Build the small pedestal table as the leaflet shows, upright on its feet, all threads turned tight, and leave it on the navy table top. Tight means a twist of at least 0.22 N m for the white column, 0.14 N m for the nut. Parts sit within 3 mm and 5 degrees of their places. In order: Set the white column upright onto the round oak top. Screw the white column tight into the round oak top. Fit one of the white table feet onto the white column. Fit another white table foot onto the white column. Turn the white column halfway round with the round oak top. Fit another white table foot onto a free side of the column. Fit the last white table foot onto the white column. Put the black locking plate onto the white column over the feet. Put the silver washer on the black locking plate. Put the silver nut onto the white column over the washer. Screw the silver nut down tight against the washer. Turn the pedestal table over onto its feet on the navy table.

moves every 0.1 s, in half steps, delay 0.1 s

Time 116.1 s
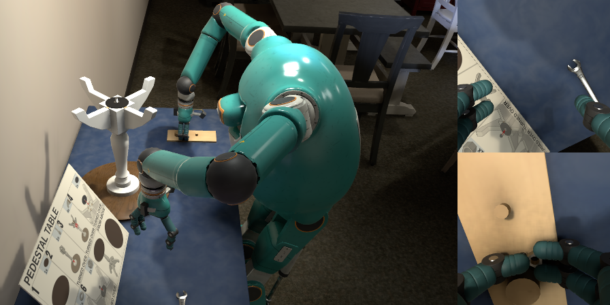C535 R474763657500600500493500400003t500487630i512507631m488507631e506645687 L468721474500600500583500445082t500550645i512451647m488451647e511631421

Ri500499499m500499499
Rt500504498i500498499m500498499
hold
hold
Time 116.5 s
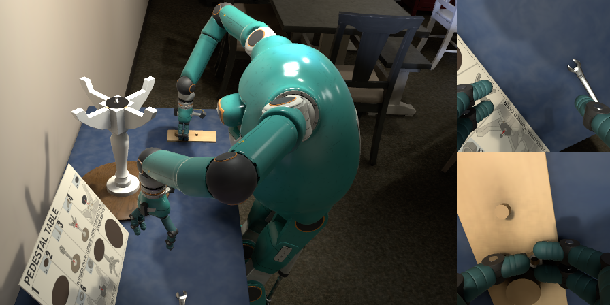C535 R474763658500600500493500400003t500488629i512508630m488507630e506645687 L467721474500600500583500445082t500550645i512451647m488451647e511631421

R500494500
R500488500
R500482500
R500482500
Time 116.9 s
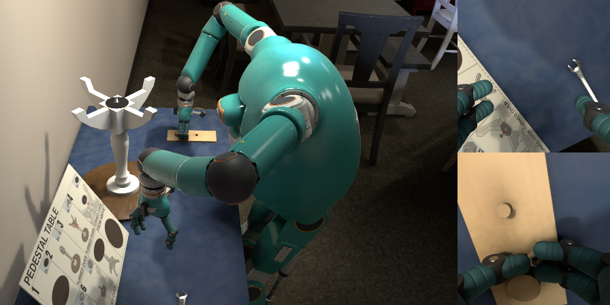C535 R474761658500600500492500400002t500488629i512508631m488508631e507644687 L467721474500600500583500445082t500550645i512451647m488451647e511631421

R500488500
hold
hold
hold
R496472497500498500500
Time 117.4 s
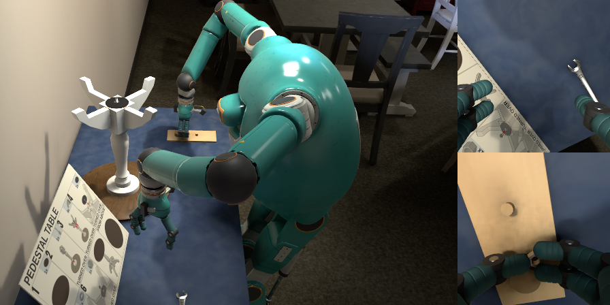C535 R474759658500600500492500400002t500488629i512508631m488508631e508642688 L467721474500600500583500445082t500550645i512451647m488451647e511631421

R489444492500494500500
R467428472499480503500
R444424452499464503500
R428422443499454503500
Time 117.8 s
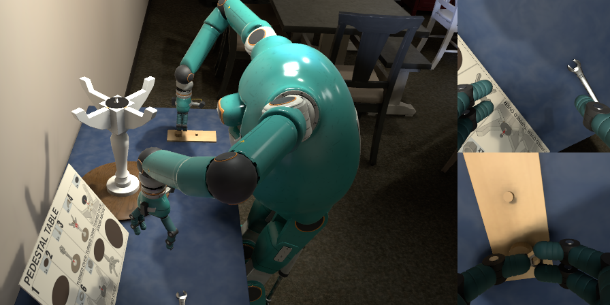C535 R469747653498600500504500400002t500488629i512508631m488508631e509635687 L468721474500600500583500445082t500550645i512451647m488451647e511631421

R422422439499450503500
R422422439499450503500
R422422441502450504500
R423422438502450504500
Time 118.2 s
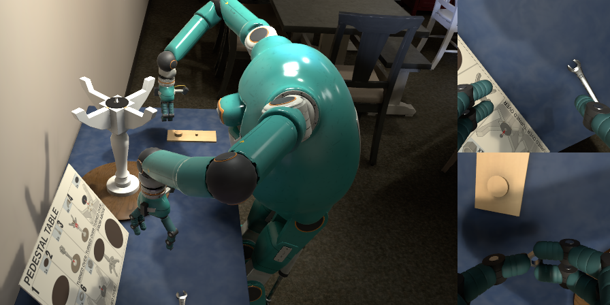C535 R452729640497600498540500408002t500488629i512508631m488508631e500634683 L467721474500600500583500445082t500550645i512451647m488451647e511631421

R424420436499450503500t500502500i500497498m500497498e447486467
R429420431497448504500e448482464
R434420428498448505500
R438418428499448507500
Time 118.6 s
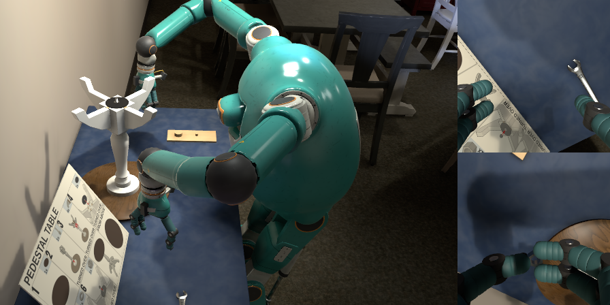C535 R435712626495600496572501431002t500488630i512508630m488507630e488631675 L467722474500600500583500445082t500550645i512451647m488451647e511632421

R441414429501450506500t500504498i500497499m500497499
R448408430501452506500
R457404430502452508500
R468402429503452505500e464464447
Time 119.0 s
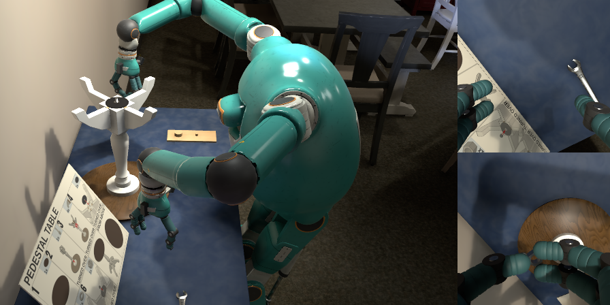C535 R424695612493600493591504459002t500488630i512508631m488507631e480628667 L467721474500600500583500445082t500550645i512451647m488451647e511632421

R479404423504454503500
R494410413505452502500
R507424404506450499500
R523442396507452496500e466468421
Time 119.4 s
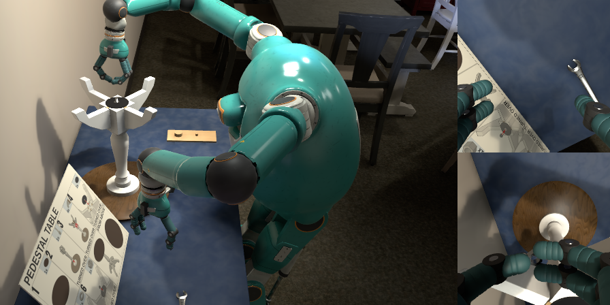C535 R419674595493599493600507495002t500488630i512508631m488507631e472621654 L468722474500600500583500445082t500550645i512451647m488451647e511631421

R536464391509452495500
R544488394511454495500
R545508407511462495500
R529532442506476495500
